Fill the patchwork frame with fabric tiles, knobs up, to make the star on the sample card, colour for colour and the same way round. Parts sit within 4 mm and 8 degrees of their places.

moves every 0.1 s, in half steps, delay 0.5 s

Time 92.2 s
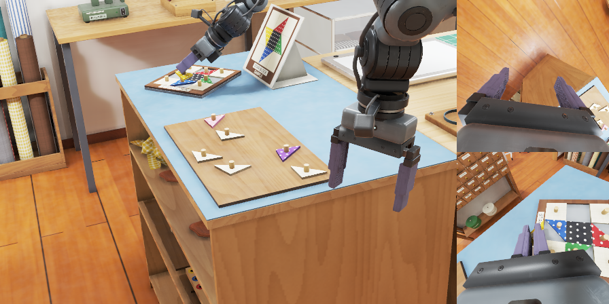C526 R455642701424563519528504596010e532532720 L542620458487599498421491561094e620526454

R495520554498506500500
R496522529
R499514513
hold
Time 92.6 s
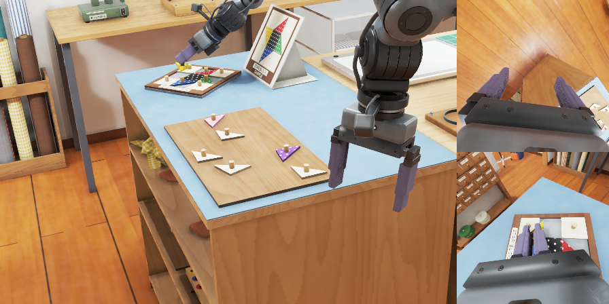C526 R453643722424561524534506594010e534530722 L542620458487599498421491561094e620526454

hold
hold
R500508500
R500516500502502500500
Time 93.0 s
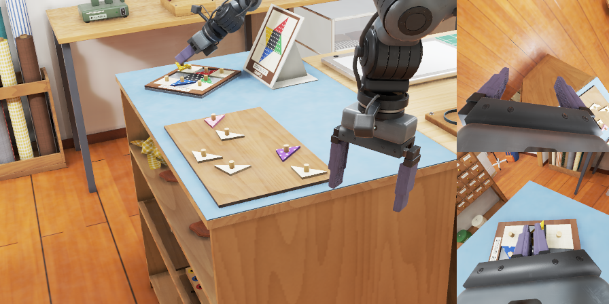C526 R452647731425561525537507593010e534534720 L542619457487599498421491561094e620526454

R502518498
R502516498
R500512502
R500510502
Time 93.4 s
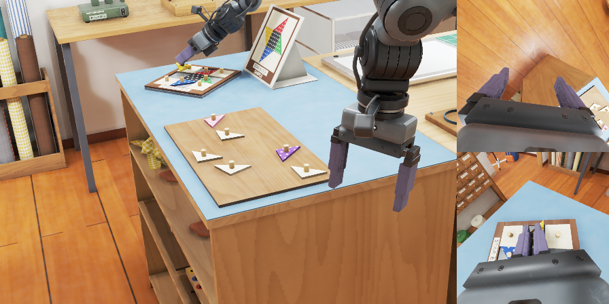C526 R452647731425561525537507593010e534535720 L542620458487599498421491561094e620526455

R502508500
R504506499
R500506502503500493500
R498510500503500485500
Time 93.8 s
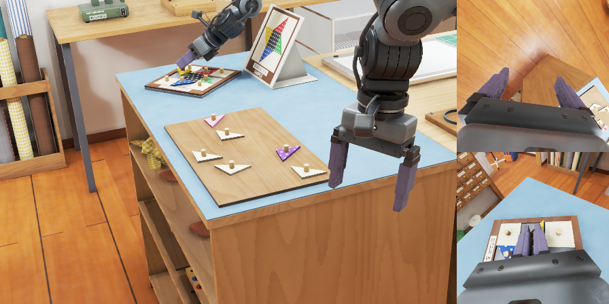C526 R452651731425561527538506592010e533538718 L542620457487599498421491561094e620526455

R498508498503500483500
R500506500503500487500
R500504500e489492496
R500502500500500498500e491494498
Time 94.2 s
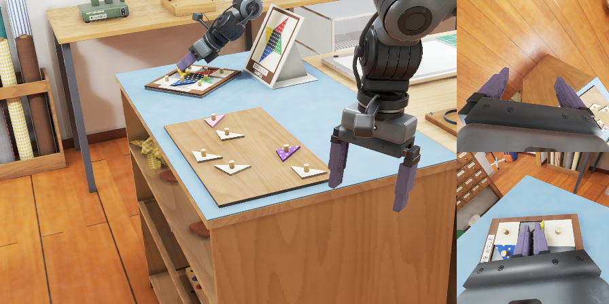C526 R452653731426562527538505593010e533539717 L542620458487599498421491561094e620526455

R500502500500500498500e498498498
hold
hold
R502500500500500500510
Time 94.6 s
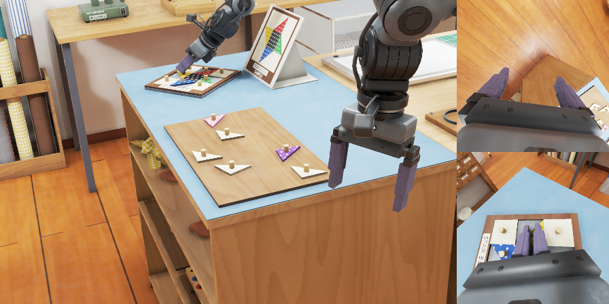C526 R452654731432568528538500593010e531537717 L542619458487599498421491561094e620526455

R502500500500500500508
hold
hold
hold
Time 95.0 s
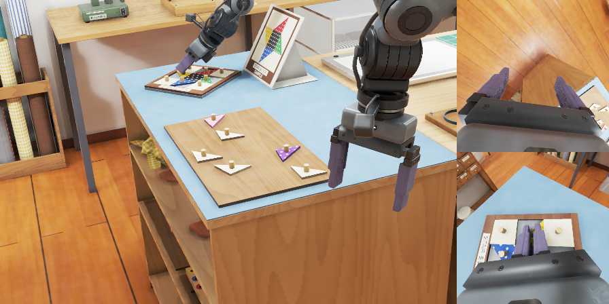C526 R452654731432568528538500593010e531536717 L542620458487599498421491561094e620526455

R498500500
hold
hold
hold
R500486500
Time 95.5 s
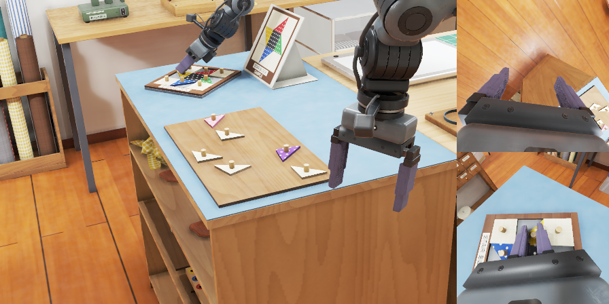C526 R452654731432568528538500593018e531536717 L542620458487599498421491561094e620526455

R501470496
R505458476500498500500
R512456448500496500517
R520466422500496500500
R525480405500494500500
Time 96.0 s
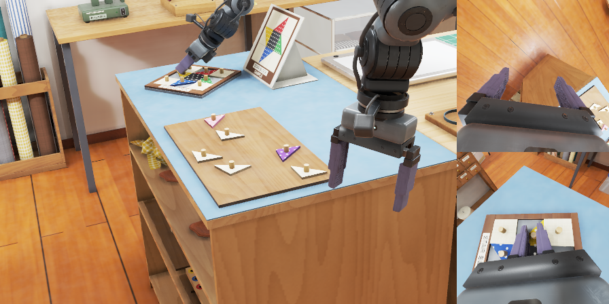C526 R452653731432568528538500593018e531535718 L542619457487599498421491561094e620526455

R527492398500494500500
R527498398500494500500
R527502398500494500500
R525502398500494500500
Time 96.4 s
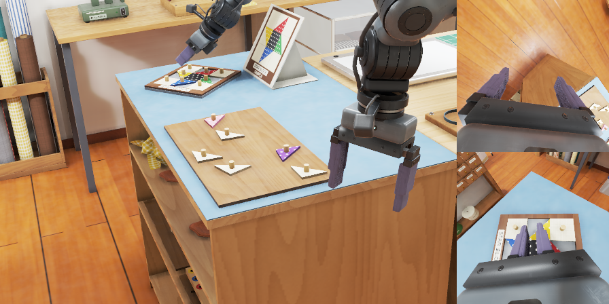C526 R455644720432568527536500593018e532528722 L542620458487599498421491561094e620526455

R525502398500494500500
R525500398500494500500
R527500398500492500500
R525500398498492502500e480536465
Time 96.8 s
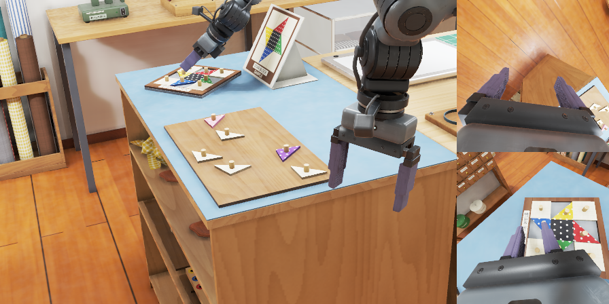C526 R461643698431568524532499595035e532530721 L542620458487599498421491561094e620526455

R526502400498494502500
R525500398500494500500
R527500398500494500500
R527502398500494500500
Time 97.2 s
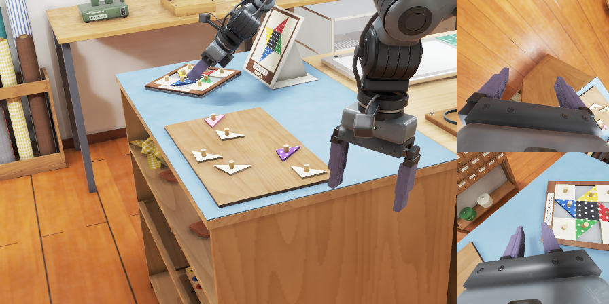C526 R466643675430569520527499596035e529537716 L542620458487599498421491561094e620526455

R525502398500494500500
R525500398500494500500
R525500398500494500500
R525500398500494500500
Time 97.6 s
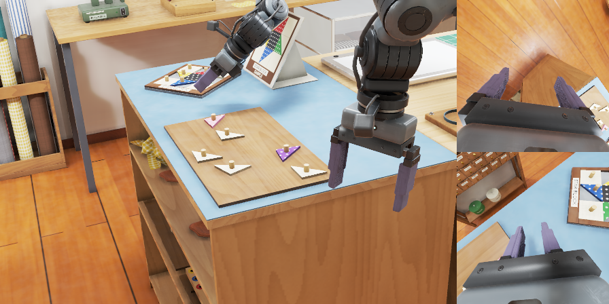C526 R472643652429568516522500598035e525546706 L542620458487599498421491561094e620526455

R527500398500494500500
R528500400500494500500
R527502398500494500500
R525500398500494500500
